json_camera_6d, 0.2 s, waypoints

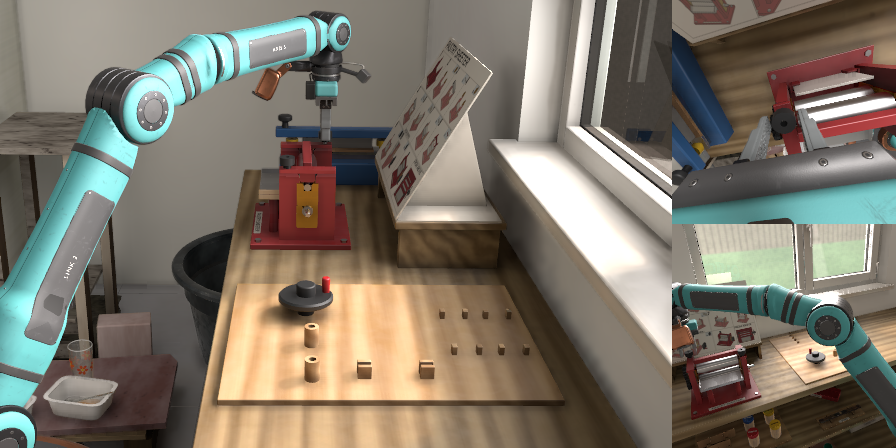R -25 -207 1929, -2 93 35, 4 36 -93, 39. Base. Camera 1459, 2 -94 -35
{"arm": {"position": [-0.025, -0.207, 1.929], "rotation": [0.999, 0.009, 0.042, 0.036, 0.355, -0.934], "gripper": 0.039}, "base": [0.000, 0.000, 0.000]}

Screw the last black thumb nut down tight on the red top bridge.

{"arm": {"position": [-0.024, -0.206, 1.929], "rotation": [0.818, -0.184, 0.545, 0.574, 0.304, -0.760], "gripper": 0.039}, "base": [0.000, 0.000, 0.000]}
